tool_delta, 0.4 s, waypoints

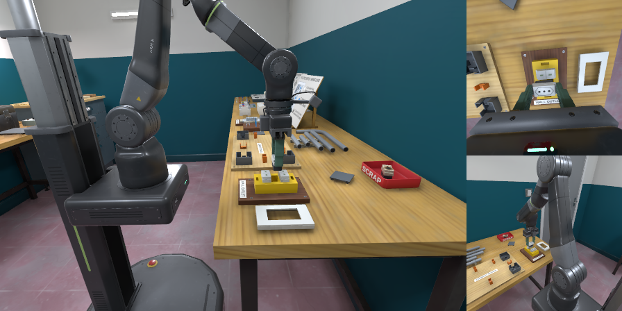R 107 228 576, 0 100 0, -3 0 -100, 47. Base. Camera 1128, -2 35 94, 100 4 0

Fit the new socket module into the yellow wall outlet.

R492506506499499500490 B501500500
